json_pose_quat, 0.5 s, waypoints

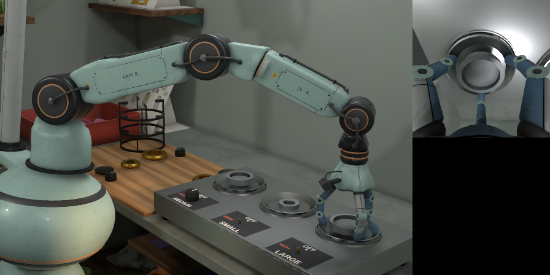R 390 -546 96, -1 0 -100, 51 86 0, 96, tips 0 -56 146, 48 28 146, -49 28 146. Base. Camera -638 -1339 673, 59 75 -29, 79 -61 1
{"arm": {"position": [0.390, -0.546, 0.096], "rotation": [0.004, -0.262, -0.965, 0.001], "gripper": 0.096, "thumb": [0.000, -0.056, 0.146], "index": [0.048, 0.028, 0.146], "middle": [-0.049, 0.028, 0.146]}, "base": [0.000, 0.000, 0.000]}

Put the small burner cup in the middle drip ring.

{"arm": {"position": [0.390, -0.539, 0.119], "thumb": [0.000, -0.057, 0.146]}}
